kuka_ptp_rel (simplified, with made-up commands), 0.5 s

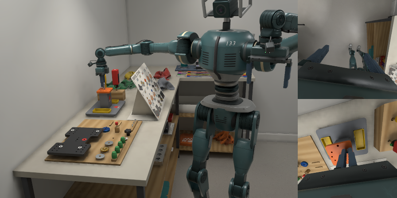R joints 108 105 -108 58 88 -87 17, 189 -762 167, 2 1 -100, -90 -44 -3, 8. L joints 131 51 -116 86 -66 99 -149, 476 325 392, 0 0 -100, 0 -100 0, 110. Torso joints 491. Base. Camera 1488 565 673, -76 -56 -32, -58 81 -4

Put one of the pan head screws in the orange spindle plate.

R: PTP_REL {A1 -0.13, A2 -0.11, A3 -1.81, A4 -0.20, A5 1.09, A6 1.61, A7 -0.06}
R: GRIP(0.3)
